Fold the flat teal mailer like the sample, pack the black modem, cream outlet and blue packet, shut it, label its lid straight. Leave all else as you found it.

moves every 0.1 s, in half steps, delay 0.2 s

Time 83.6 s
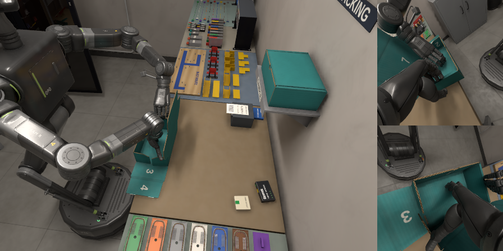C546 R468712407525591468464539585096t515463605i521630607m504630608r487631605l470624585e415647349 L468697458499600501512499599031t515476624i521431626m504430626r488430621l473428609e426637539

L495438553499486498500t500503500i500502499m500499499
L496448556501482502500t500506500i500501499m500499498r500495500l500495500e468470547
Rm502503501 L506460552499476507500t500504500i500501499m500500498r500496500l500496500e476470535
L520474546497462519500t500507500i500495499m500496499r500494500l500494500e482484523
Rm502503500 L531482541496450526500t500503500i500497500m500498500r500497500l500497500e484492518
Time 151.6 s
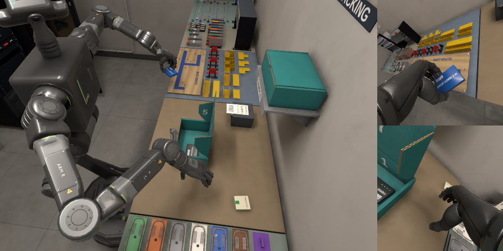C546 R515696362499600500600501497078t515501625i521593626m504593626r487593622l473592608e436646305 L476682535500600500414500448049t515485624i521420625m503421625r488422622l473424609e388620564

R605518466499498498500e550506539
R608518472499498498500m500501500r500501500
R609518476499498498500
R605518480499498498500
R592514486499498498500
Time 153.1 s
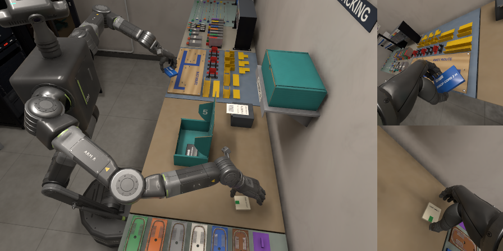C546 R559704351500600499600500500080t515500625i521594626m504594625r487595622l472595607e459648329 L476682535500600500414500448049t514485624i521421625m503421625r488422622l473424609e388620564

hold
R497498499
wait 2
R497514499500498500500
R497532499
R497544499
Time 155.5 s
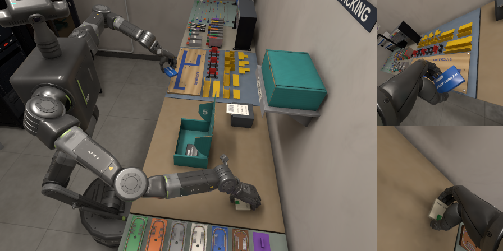C546 R559716351500600499600500501061t515507625i521584626m504581626r487582622l474582611e459653333 L476682535500600500414500448049t514485624i521421625m503421625r488422622l473424609e388620564

Rt500499500i500496500m500499500r500495500l499508498 Lt502482497m501505499r500502500
Ri500495500r501500500
Ri500495500r500501500
Ri500494500
Rt500507500i500497499m500498499r500499500
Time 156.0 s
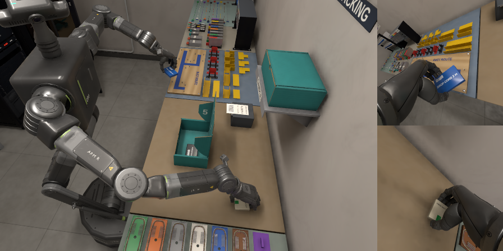C546 R559716351500600499600500501057t515507625i521578626m504578626r488578622l473589609e459653333 L476682535500600500414500448049t515485624i521421625m504421625r488422622l473424609e388620564

Rt501515499i500495499m500496499
Rt501521499i500493499m500495499r500497499
R497494499t501518498i500491498
R497478499t501518498i500488498m500493499
R499458498
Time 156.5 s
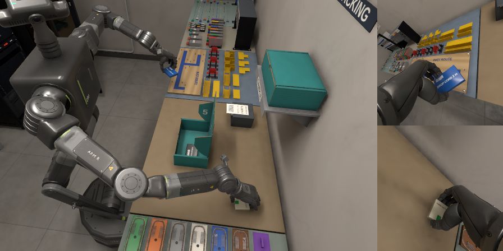C546 R559716351500600499600500501054t515509625i521577626m504578625r487577622l472590609e459653333 L476682535500600500414500448049t515485624i521421625m504421625r488422622l473424609e388620564

R499440498e502472479
R498434501
R497456499
hold
hold
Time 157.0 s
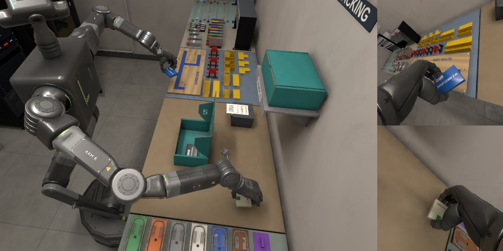C546 R559704351500600499600500501053t516509624i521577625m504577625r487577621l472590609e459647329 L476682535500600500414500448049t515485624i521421625m504421625r488422622l473424609e388620564

hold
R499486498
R494470501
R475450502
R450438507500502500500
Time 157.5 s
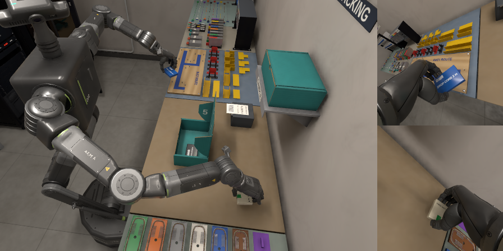C546 R559701351500600499600500501053t516509624i521577625m504577625r487577621l472590609e459646328 L476682535500600500414500448049t515485624i521421625m504421625r488422622l473424609e388620564

R423438508
R404450510501504502500
R390468507t499519499i500490499e434484431
R385482503503504501500e429482433
R382490500
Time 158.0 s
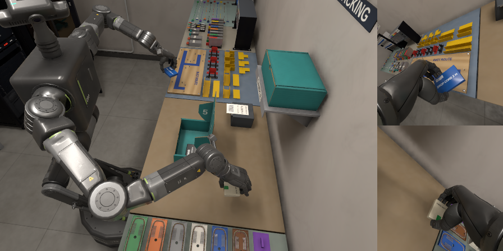C546 R539688353500600499600500499053t516509624i521577625m504577625r487577621l472590609e447643312 L476682535500600500414500448049t515485624i521421625m504421625r488422622l473424609e388620564

R382494500501502502500
R382496506501502502500
R386498513501504502500
R393500534
R401500557499504503500
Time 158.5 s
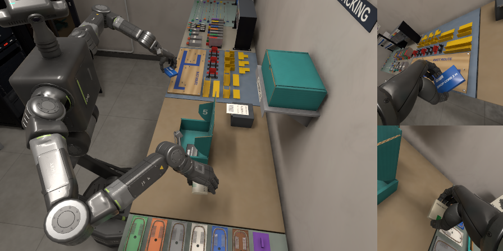C546 R509686355501600500600499496053t515509625i521576626m504577625r487577621l472590609e429638299 L476681535500600500414500448049t515485624i521421625m504421625r488422622l473424609e388620564

R414500577
R428500589501502502500e535528524
R438502597501502502500e555542541
R449500603e573552562
R463500610500502500500e587558582
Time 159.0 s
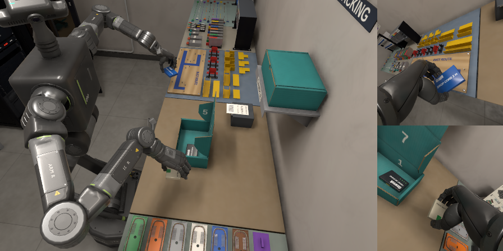C546 R488686374500600500600500493053t515509625i521576626m504577625r487577621l472590609e432643302 L476681535500600500414500448049t515485624i521421625m504421625r488422622l473424609e388620564

R479500612500504500500
R498500615t501519498i499490498 Lt500482497r500503500
R515498614501504502500
R523498612e571524622
R529498610500502500500e560512616
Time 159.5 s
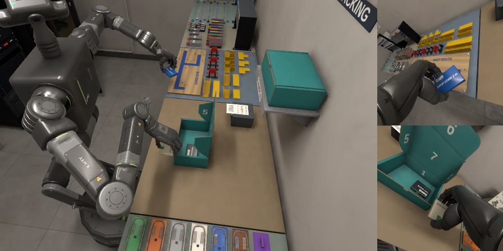C546 R484686403500600500600500490053t515509625i521577625m504577625r487577621l472590609e454657328 L476682535500600500414500448049t515485624i521421625m504421625r488422622l473424609e388620564

R542504604500502500500e549504610
R554508598500504500500
R567514586
R576522578502502499500
R578540553502502499500
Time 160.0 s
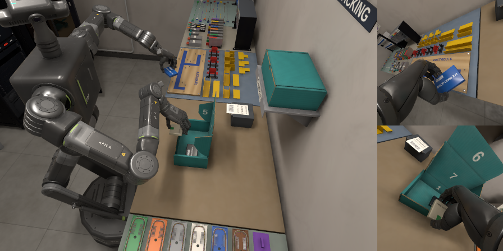C546 R496688430499600499599501488053t515509625i520577625m504577625r487577621l472590609e465658356 L476682535500600500414500448049t515485624i521421625m504421625r488422622l473424609e388620564

R573560527
R555586506e491518515
R535598495e485526505
R518588492e483528501
R508568494t500514499i500492499m501495499r500499500e486526502
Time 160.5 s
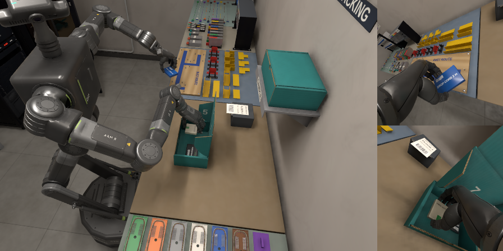C546 R511705438499600499599501487053t515509625i520577625m504577625r487577621l472590609e465661364 L476682535500600500414500448049t515485624i521421625m504421625r488422622l473424609e388620564

R500538496501500497500t500505500i500497500m500498500
R499514498t500499500i500501500m500501500r500501500
Rt500499500i500501500m500501500l500501499
R498500496t500499500i500502500m500502500r500503500l500502499
Rt500498500i500502500m500503500r500503500l500504499
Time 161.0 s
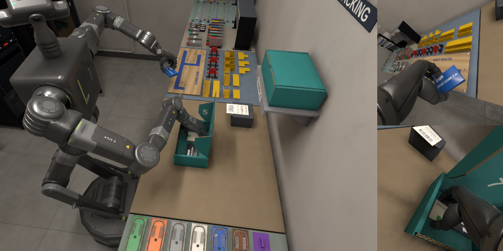C546 R513715437500600500599500487057t515507625i521578625m504578625r487578621l473590609e463664365 L476682535500600500414500448049t515485624i521421625m504421625r488422622l473424609e388620564

Rt500495500i500507500m500507500r500508500l499507497
R499498498t500493500i500511500m500511500r500511500l499508497
Rt500497500m500509500r500509500
Rt500501500r500505500l500501500
Rl501498501
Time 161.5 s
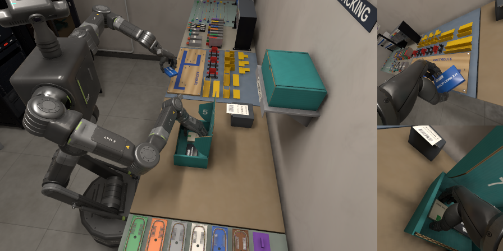C546 R513715437500600500599500487074t515500625i521589626m504589626r487589621l472598606e463664364 L476682535500600500414500448049t515485624i521421625m504421625r488422622l473424609e388620564

Rl501497501
Rl500496502
hold
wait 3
R498498496
hold
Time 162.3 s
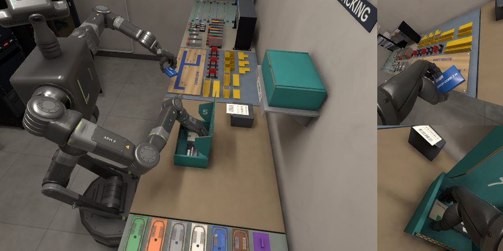C546 R513715437500600500599500487073t515503625i521590626m504590626r487591621l472593608e463664364 L476682535500600500414500448049t515485624i521421625m504421625r488422622l473424609e388620564

hold
hold
R497476497 Lt500491499i500505500m500503500r500502500
R495452498 Lt500499500i500501500m500501500r500501500
R493432499 Lt500501500i500499500m500499500r500499500l500499500
R487422499 Lt500501500i500498500m500498500r500498500l500498500
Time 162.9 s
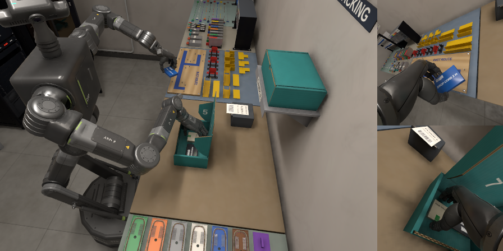C546 R512710437500600500599500487073t515503625i521590626m504590626r487591621l472593608e464663364 L476682535500600500414500448051t515486624i521420625m504421625r488422622l473424609e388620564

R477418502e518468501 Lt500501500i500498500m500498500r500497500l500497500
R465420500
R444424488 Lm500499500
R425428470t500499500i500502500m500501500r500501500l500501500 Li500501500r500498500l500495500
R428430451e503482462
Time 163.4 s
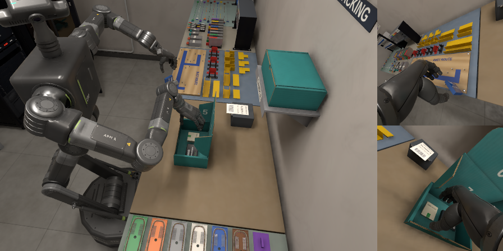C546 R505691437501600500599499487073t515503625i521590626m504590626r487591621l472593608e467657363 L476682535500600500414500448055t515488624i521418625m504418625r488419622l473421609e388620564

R445432435t500497500i500504500m500504500r500504500l500503499e512452442 L500498491t500496500i500503500m500503500r500503500l500503500
R465436417501498502500t500496500i500504500m500505500r500505500l500504498e513424416 L513504466500506500500t500494500i500505500m500505500r500505500l500504500
R483446402499496503500e503408394 L527510433500510500500i500505500m500505500r500505500l500504500
R492456394499494503500t500494500i500505500m500506500r500505500l500505498e484408385 L538514409500514500500t500496500i500505500m500505500r500506499l500504500
R495458389499494503500t500496500m500504500l500503499e464430385 L542516396500516500500t500496500i500505500m500505500r500506499l500504500
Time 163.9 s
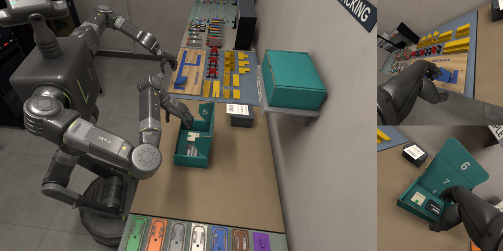C546 R492674419501600500599499488082t515498625i521595626m504595626r487596621l472596606e468644344 L478683529500600500413500451046t515483624i521423625m504423625r488422622l473422609e395619564

R494460387501494502500t500494499i500507500m500507500r500507500l500505498e445454386 L539516391500518500500t500496500i500505500m500505500r500505500l500504500
R493460390500494500500i500504500m500504500r500504500e433468392 L535514391500516500500t500496500i500505500m500505500r500504500l500504500
R496458397500494500500t500493498i500507498m500507499r500507499l500506497e427470405 L531510392500516500500t500496500i500505500m500505500r500505500l500504500
R502454405t500498500i500501500m500502500r500502500l500503499e428468416 L528510389500518500500t500496500i500505500m500505500r500505500l499504500
R507452427500496500500t500494497i500505497m500506498r500506498l500504497 L523510389500518500500t500496500i500505500m500505500r500505500l499505500
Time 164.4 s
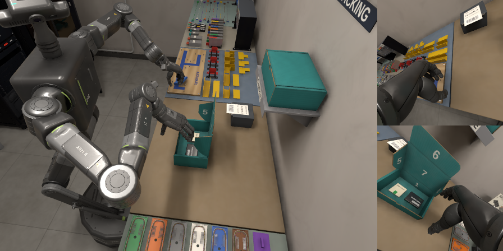C546 R491664392500600500600500494096t515490624i521604625m504604625r487604621l472602603e454631316 L489687502500600500406500465032t515478624i521431625m504431625r488431621l473428609e423615556

R514448448499496503500t500496498i500503498r500504499l500503498 L522510387499518498500t500495500i500505500m500505500r500505500l500505500
R536436469501500506500t500492495i500509495m501509495r500509496l500507496 L518508387499518498500t500495500i500505500m500505500r500505500l500506500
R559426480500504511500t500499500i500502499m501499501r500499501l499502499 L514506389500518500500t500495500i500506500m500505500r500505500l500506500e581502427
R579422487500506511500t500498499i501510495m500503499r501503498l500504497 L509504387500518500500t500495500i500506500m500505500r500505500l500505500e575498423
R588428487500506511500t500500501i500502499m500498502r501498501l499500500 L505502388500518500500t500495500i500506500m500505500r500505500l500506500e566502423
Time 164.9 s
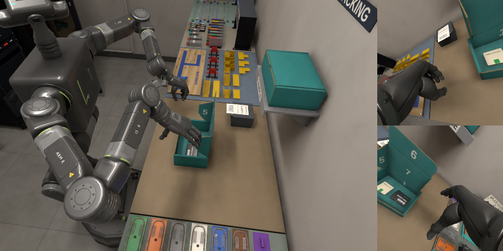C546 R499649379496600500600504494096t515482620i521608623m504612622r487612619l472608600e449624309 L494690473500600500402500480017t515471624i521439626m504439625r488439622l472437609e447617540

R596434486500508511500t500495497i500508495m500504497r500505497l500504497 L498498387497518499500t500495500i500506500m500505500r500505500l500506500e559508415
R600450489500508511500t500501500i500502499m500499500r500499500l499502498 L494500387497518499500t500495500i500506500m500505500r500505500l500506500e552510416
R602474503500506511500t500497497i500508495m500505496r500505497l500506495 L491496386499518498500t500495500i500505500m500505500r500505500l500505500e548506411
R601508521500504511500t500499499i501503498m500501500r499500500l500502498 L491502386500518500500t500495500m500505500r500504500e544510406
R595524547500502511500t500496497i500507495m500506496r500506496l500506495 L504498386500516500500t500495500e537510405
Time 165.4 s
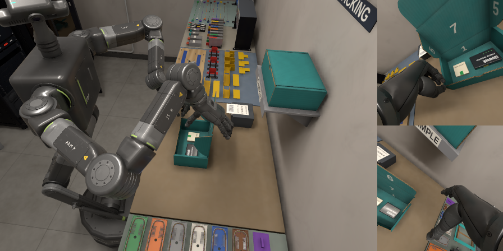C546 R524636376485599502598515489096t515481620i521610623m504613621r488614618l472609599e461616322 L495691443500600500400500496001t515463625i521448626m504447626r487447622l472446609e462618518

R585538568500500509500t500497498i501507495m500501499r500502499l499504497 L518504393500516500500t500498499i500502499m500501499e528512411
R569538587501500508500t500494496i500510493m500506495r500507495l500506495 L540508403497516499500t500493498i499504498m500502499e521512414
R554542597501500508500t498489493i500514489m500510492r500510492l498509492 L555522421497516499500t501487495i499508497m500503498
R534536605t500488491i500513489m500511491l497511488 L554552454t501494499i500504499m500501500
R519528612i500510491m500508493r500508493 L544576481499504498500t501497499i500503499
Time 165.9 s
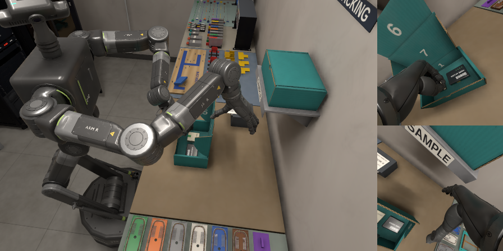C546 R544644393474597504596526489096t515472614i521620616m504622615r487623611l472615594e473615347 L502693417499600500401499510000t515458624i521449626m504450625r488449622l472447609e469621496

R510520601t501496495l498506493 L524580500
R505514581l499504496 L511564504t500498499i499502499m500499500l500499500e496538491
R501506546l499503496 L502536505t500506501i501489503m499490502r499490502l498491502e498518495
R499500518 L499514503t500523501i502471503m499474502r499477502l497476503
Lt501533500i501464500m500466500r500469500l500469500
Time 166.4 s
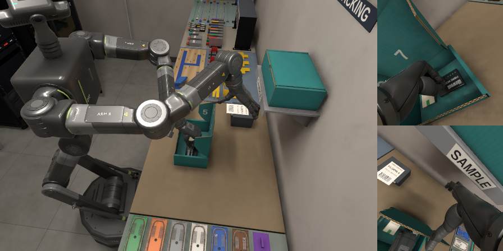C546 R547649415474597503596526489096t515464606i521630607m504630608r487631604l469624584e476615367 L509709414500600500401500512000t514461625i521449626m504447626r487447622l472444610e469632490

Lt501528499i499471498m501476499r501477499l502475497
Li499481495m501485498l502487497
Lt500506499r500491499l501493498
Li500498499r500494499
hold
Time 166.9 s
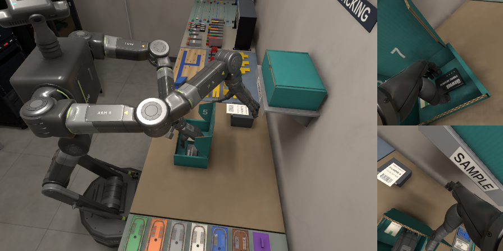C546 R547649415475597503596526489096t515464606i521630607m504630608r487631604l469625583e477615367 L509710414500600500401500512069t515495625i521410625m504412625r487414622l472410609e469632490

hold
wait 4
R496498502 L496496502
L495496502
R496498502
hold
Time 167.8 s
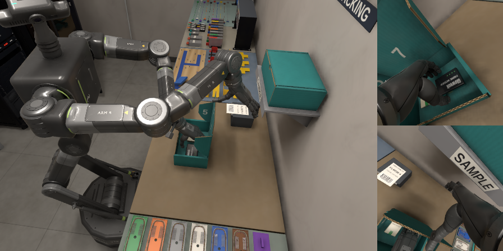C546 R547649415475597503596526489096t515464606i521630607m504630608r487631604l469625583e477615367 L508710415500600500401500512070t515496624i521410625m504411625r487410622l472409609e469632490

hold
R496496502 L496464500
L489432500
L470412507500498500500e504446518
R496498502 L449414518501494502500t500501500i500499500m500498500r500499500l500498499e501444526
L443432549500488500500e494456546
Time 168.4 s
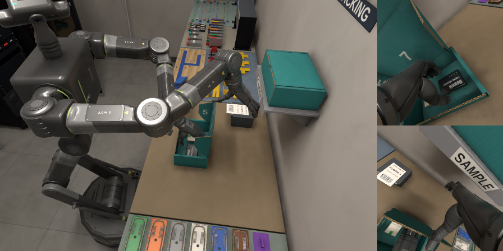C546 R547649415475597503596526489096t515464606i521630607m504630608r487631604l469625583e477615367 L507701415500600500401500512070t515496624i521410625m504411625r487410622l472409609e469625493

L448458584500482500500t500502500r500498500e486472572
L458478608500480500500t500501500e478482588
R499498503498500501500 L469486617501482502500t500501500i500499500m500499500l499496499e469486599
L474492619501482502500t500501500r500499500e462492598
L476494618501484502500e454490599
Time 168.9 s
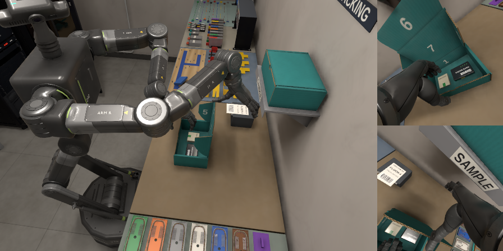C546 R547649415475597503596526489096t515464606i521630607m504630608r487631604l469625583e477615367 L495688432501600500400501499073t515498624i521409625m504409625r487408622l473410609e465618511

R496498500 L473498612501486502500e447492598
L471496613500488500500e436492598
L471498611e425494597
L475498612502496499500e415496594
L476498613503496501500e403500591
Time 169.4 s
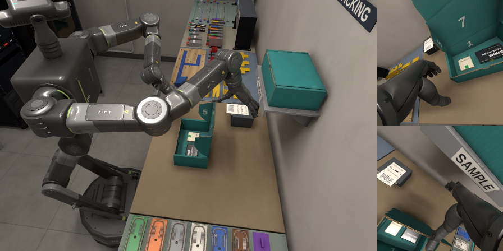C546 R547649416474597503596526489096t515464606i521630607m504630608r487631604l469625583e477615368 L488688462500600499401500487075t515498624i521409625m504408625r487407622l472406608e449616537

L476500613501496502500e390500588
L475498612e381502577
L475498612500498500500e374502567
L471498611502496499500
L468498610502496499500
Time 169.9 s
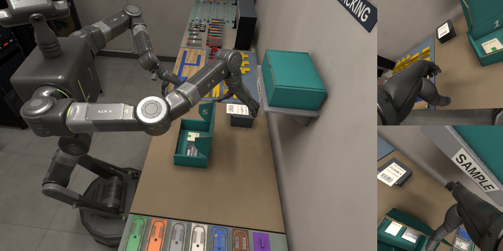C546 R547649416474597503596526489096t515464606i521630607m504630608r487631604l469625583e477615368 L482688492500600499401500484075t515498624i521409625m504408625r487407622l472406608e420616558

L462498607500496500500
L457496605500496500500
L451492602500496500500
L445492603503494501500
L441490598e372526482
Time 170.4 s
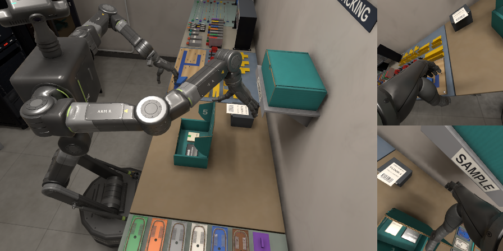C546 R547649416474597503596526489096t515464606i521630607m504630608r487631604l469625583e477615368 L473687520500600499402500481075t515498624i521409625m504408625r487407622l472406608e385621564

L436490598500496500500e378526471
L433488595500496500500e384524464
L433486591500496500500e400514461
L437488580e416506463
L448488565502498499500e441498469
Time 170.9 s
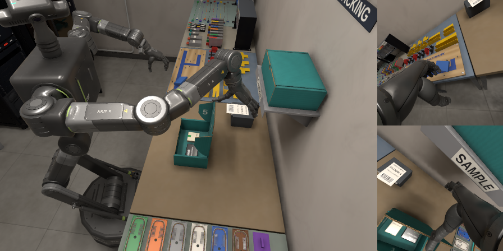C546 R547649416474597503596526489096t515464606i521630607m504630608r487631604l469625583e477615368 L457685546500600499403500477075t515498624i521409625m504408625r487407622l472406608e354627557

L468494536503498501500e466500482
L488496512
hold
hold
L501498497500500500500
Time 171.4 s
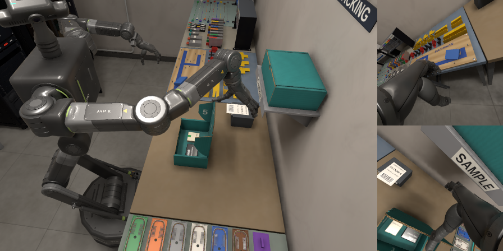C546 R547649416474597503596526489096t515464606i521630607m504630608r487631604l469625583e477615368 L448684557500600500403500475075t515498624i521409625m504408625r487407622l472406608e346627552

L510500498499506498500i500499500m500499500l500499500
L530502498497514493500
L550508500493524490500
L565512500493532488500
L572516501492536486500t500501500r500499500
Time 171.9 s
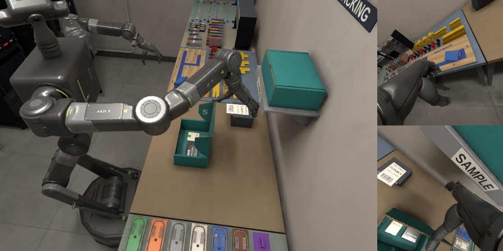C546 R547649416474597503596526489096t515464606i521630607m504630608r487631604l469625583e477615368 L452684557503600498402502482076t515498624i521408625m504407625r487407622l472407608e350627555

L574518500491538484500e569504527
L573520503491538484500e574508524
L572520501491538484500e580502522
L566522501493534484500i500499500m500499500l500498499e585490519
L562522501494530485500
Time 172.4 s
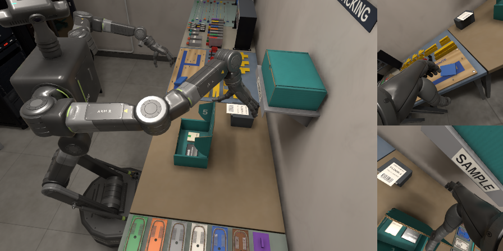C546 R547649416474597502596526489096t515464606i521630607m504630608r487631604l469625583e477615368 L471690558512598487402514514077t515499624i521408625m504407625r487407622l472407608e369627562

L553522501494528487500
L537512499496520491500
L519506498498510495500
L510502498498506496500
L508500499500506496500
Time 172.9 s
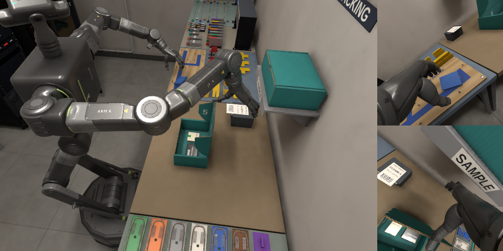C546 R547649416474597502596526489096t515464606i521630607m504630608r487631604l469625583e477615368 L485695558518596479409524535078t515499624i521407625m504407625r487407622l473407608e388622564

L511500500500506496500e523498498
Re501494502 L510502498499506498500
L509504496497506499500e523502497
L510504498498504496500e519512498
L507506497498506496500
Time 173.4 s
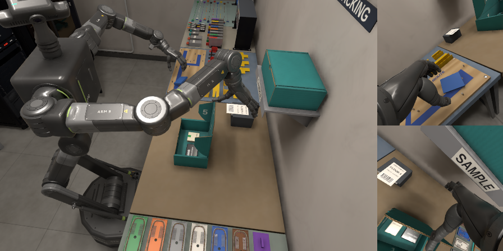C546 R547650416474597502596526489096t515464606i521630607m504630608r487631604l469625583e476614367 L488697558519595477412527539078t515499624i521407625m504407625r487407622l473407608e393621564

L508506499499506498500
L516508497498508496500
L525514498498512495500
L519516498496512495500
hold
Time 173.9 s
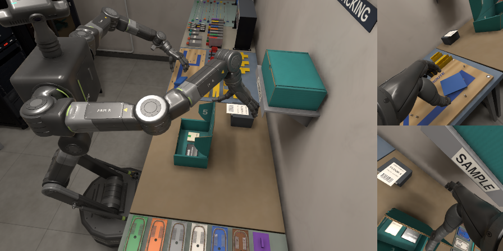C546 R547649416474597503596526489096t515464606i521630607m504630608r487631604l469625583e476614367 L492699558520594474415530544078t515499624i521407625m504407625r487407622l473407608e399627563

L500498500
hold
hold
hold
hold
